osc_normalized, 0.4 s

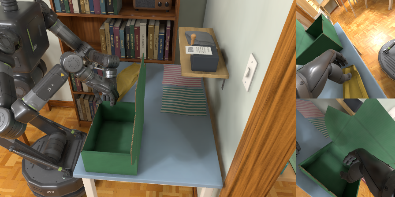R 441 -310 1002, 0 0 -100, 99 11 0, 30, tips 15 24 124, 21 69 125, 4 70 125, -12 70 122, -28 72 109. L 400 -59 791, 1 7 -100, 6 100 7, 32, tips 15 -24 125, 21 -70 125, 4 -71 125, -13 -71 122, -27 -73 109. Base. Camera 605 -1078 1623, 1 78 -62, 100 0 1

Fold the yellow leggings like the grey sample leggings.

[-0.004, 0.003, 0.001, 0.000, 0.000, 0.000, 0.38, 0.000, 0.000, 0.000, 0.000, 0.000, 0.000, 0.000, 0.000, 0.000, 0.000, 0.000, 0.000, 0.000, 0.000, 0.000, 0.003, -0.005, -0.031, 0.000, 0.000, 0.000, 0.33, 0.000, 0.000, 0.000, 0.000, 0.000, 0.000, 0.000, 0.000, 0.000, 0.000, 0.000, 0.000, 0.000, 0.000, 0.000, 0.000, 0.000, 0.000]
